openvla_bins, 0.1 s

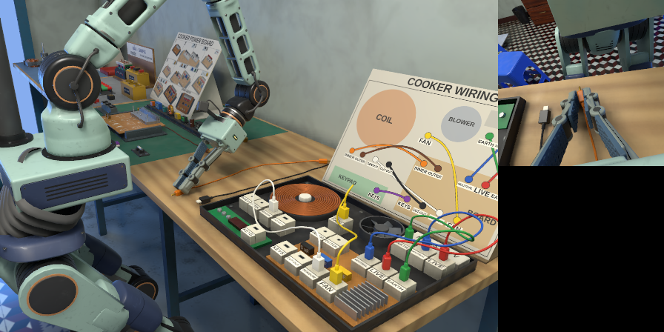R -150 40 1047, -57 79 -23, -67 -28 69, 11. Base. Camera 1257, 0 -93 -38

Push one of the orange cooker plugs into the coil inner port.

126 124 128 128 128 128 0 128 128 128
